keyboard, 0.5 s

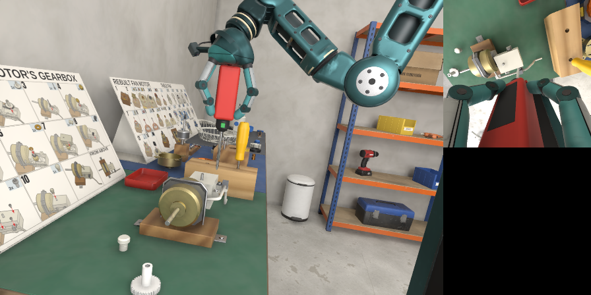R 10 45 606, 0 100 -3, 85 2 52, 39, tips 0 -29 151, 21 12 151, -27 16 152. Camera 1077, 3 20 98, 99 -13 0

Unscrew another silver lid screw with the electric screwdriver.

> d6 f16 x15
